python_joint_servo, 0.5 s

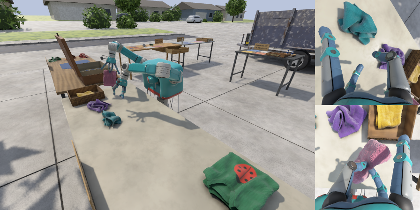R joints 125 62 -85 101 -70 88 17, 474 -171 249, 27 1 -96, -64 -74 -18, 4, tips 0 -7 122, 85 0 118, 0 11 121, -83 0 119. L joints 113 57 -87 105 -95 75 74, 548 157 162, 49 0 -87, 87 0 49, 34, tips 0 24 123, 92 0 112, 0 -23 123, -92 0 112. Torso joints 299. Base. Camera 892 1174 640, -50 -72 -49, -82 58 -1
right.servo_j([2.182, 1.084, -1.489, 1.769, -1.217, 1.528, 0.297])
right.gripper.move(0.004)
right.move_thumb(0.000, -0.007, 0.122)
right.move_index(0.085, 0.000, 0.118)
right.move_middle(0.000, 0.011, 0.121)
right.move_ring(-0.083, 0.000, 0.119)
left.servo_j([1.972, 0.998, -1.516, 1.830, -1.665, 1.305, 1.289])
left.gripper.move(0.034)
left.move_thumb(0.000, 0.024, 0.123)
left.move_index(0.092, 0.000, 0.112)
left.move_middle(0.000, -0.023, 0.123)
left.move_ring(-0.092, 0.000, 0.112)
torso.move(0.299)
base.move(0.000, 0.000, 0.000)

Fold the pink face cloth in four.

right.servo_j([2.176, 1.135, -1.543, 1.658, -1.312, 1.454, 0.410])
right.gripper.move(0.000)
right.move_thumb(0.000, 0.008, 0.112)
right.move_middle(0.000, -0.010, 0.108)
right.move_ring(-0.085, 0.000, 0.117)
left.move_index(0.096, 0.000, 0.108)
left.move_ring(-0.096, 0.000, 0.108)
